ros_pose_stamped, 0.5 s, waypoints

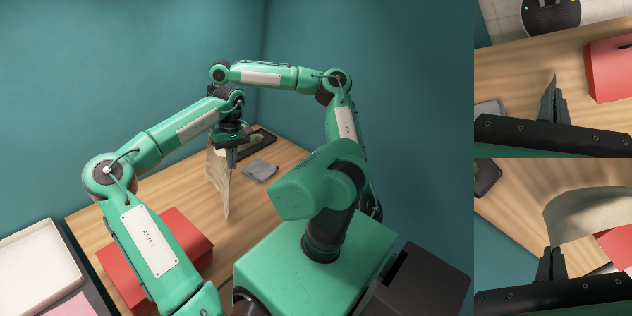R 636 -179 303, 7 20 -98, -87 49 4, 2. L 427 -99 295, -16 6 -99, 37 93 0, 2. Base. Camera -63 374 841, 56 -56 -61, -69 -72 3
right_pose: {position: {x: 0.6362, y: -0.1786, z: 0.3027}, orientation: {x: -0.498, y: 0.860, z: 0.071, w: 0.082}}
right_gripper: {position: 0.0019}
left_pose: {position: {x: 0.4265, y: -0.0987, z: 0.2950}, orientation: {x: -0.189, y: -0.978, z: -0.014, w: 0.083}}
left_gripper: {position: 0.0019}
base: {forward: 0.0000, left: 0.0000, turn_left: 0.000}

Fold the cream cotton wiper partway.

right_pose: {position: {x: 0.6358, y: -0.1782, z: 0.3026}, orientation: {x: -0.498, y: 0.861, z: 0.071, w: 0.082}}
right_gripper: {position: 0.0029}
left_pose: {position: {x: 0.4262, y: -0.0983, z: 0.2953}, orientation: {x: -0.189, y: -0.978, z: -0.014, w: 0.084}}
left_gripper: {position: 0.0029}
